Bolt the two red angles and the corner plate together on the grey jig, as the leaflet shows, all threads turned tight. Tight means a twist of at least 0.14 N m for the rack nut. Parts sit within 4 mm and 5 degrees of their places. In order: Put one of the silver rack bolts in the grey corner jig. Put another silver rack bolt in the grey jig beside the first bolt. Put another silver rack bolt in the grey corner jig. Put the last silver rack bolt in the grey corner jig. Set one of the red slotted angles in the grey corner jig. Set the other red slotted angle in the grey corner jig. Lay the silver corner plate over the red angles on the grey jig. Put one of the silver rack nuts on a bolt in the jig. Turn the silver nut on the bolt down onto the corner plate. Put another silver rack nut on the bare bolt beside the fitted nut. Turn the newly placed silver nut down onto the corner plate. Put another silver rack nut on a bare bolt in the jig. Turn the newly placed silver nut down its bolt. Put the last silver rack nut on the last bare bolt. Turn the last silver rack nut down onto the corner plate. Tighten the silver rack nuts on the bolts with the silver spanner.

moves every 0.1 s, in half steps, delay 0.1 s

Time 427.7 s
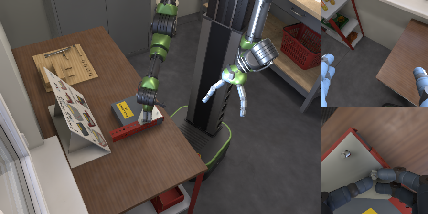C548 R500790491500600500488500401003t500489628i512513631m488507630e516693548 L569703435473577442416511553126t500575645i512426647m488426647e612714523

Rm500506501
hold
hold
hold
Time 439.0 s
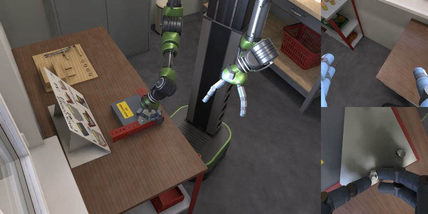C548 R501790489501600500600499505006t500488630i512512631m488511630e527709573 L569703435473577442416511553126t500575645i512426647m488426647e612714523

R500500500500502500500t500500499i500500499m500495500
R498500501500512500500t500501499i500498499m500501500
R497500503500552500500t500503498i500495498m500499499
R495500504500598500500t500507496i500493497m500497497
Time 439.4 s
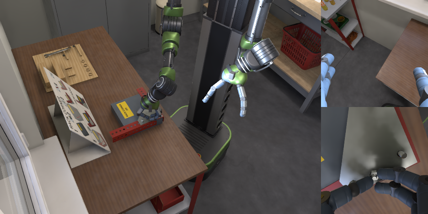C548 R501790489500600500600500506002t500490629i512512631m488507630e527709573 L569703435473577442416511553126t500575645i512426647m488426647e612714523

R493500504500636500500t500508495i500491496m500495497
R493500504500656500500
R492500507502666499500
R492500509502668499500
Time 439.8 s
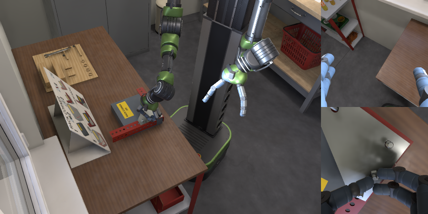C548 R501790490501600499592499461001t500490629i512512631m488504628e525704563 L569703435473577442416511553126t500575645i512426647m488426647e612714523

R495498510504670499500t500507496
R495498510504662499500t500506497i500493497
R497498509504622499500t500502499i500498499
R498498507504576499500t500499500i500501500m500501500
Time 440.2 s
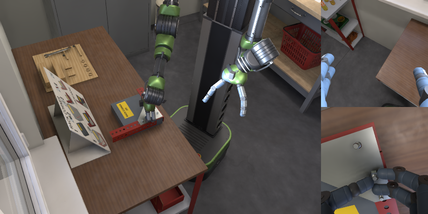C548 R500790490500600498530498405000t500490628i512512631m488503627e519696550 L570703435473577442416511553126t500575645i512426647m488426647e612714523

Rt500498500i500502500m500503500
Rt500496500i500504500m500504500
Rt500495500i500505500m500505500
Rt500495501i500502500m500509502
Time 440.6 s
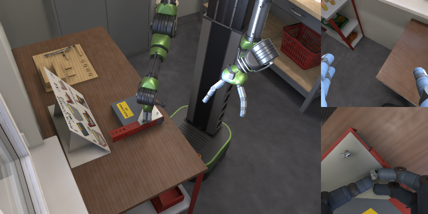C548 R499790491500600500488500401004t500488629i512514631m488505627e516693548 L569703435473577442416511553126t500575645i512426647m488426647e612714523

hold
Ri500499499m500507502
R499498503500494500500m500504502
R500498500498460501500
